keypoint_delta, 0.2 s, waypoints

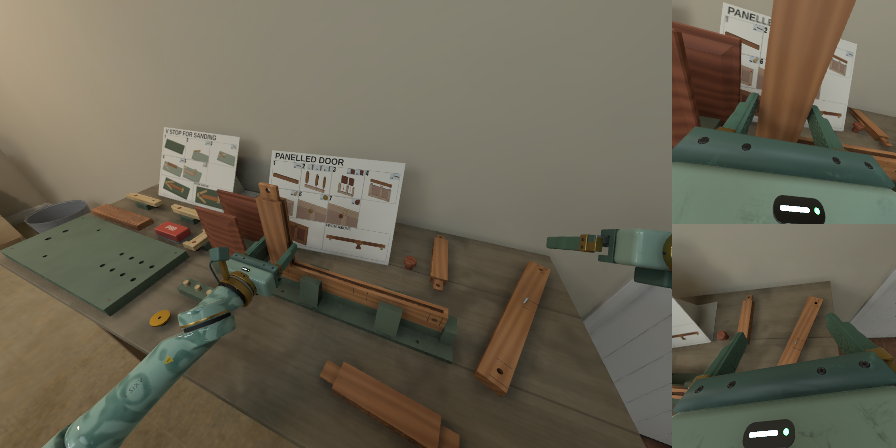R 445 260 287, 16 62 77, 98 1 -22, 110. L -137 355 402, 38 -1 92, 92 0 -38, 68. Base. Head 0 36. Camera 500, 0 59 81, 100 0 0

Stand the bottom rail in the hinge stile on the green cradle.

R500500500 L500499499513501496488501506 B500500500
